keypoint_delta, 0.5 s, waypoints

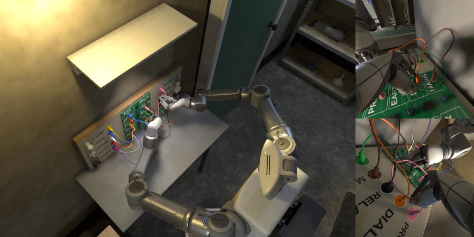R -22 1240 973, -74 -6 67, -66 24 -71, 0, tips 17 43 135, 18 58 136, 7 47 72, -11 44 64. L -94 1365 893, -54 50 68, -78 0 -62, 8, tips 16 -33 134, 17 -68 135, 7 -47 80, -11 -43 71. Base. Camera 1492, 5 83 55, 100 -6 0

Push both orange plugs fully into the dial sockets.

R512483476507541506506537505t500502499i500497499m500500501r500500502 L499499501497502496504502502t500501500i500500500m500500500r500500500 B500500500
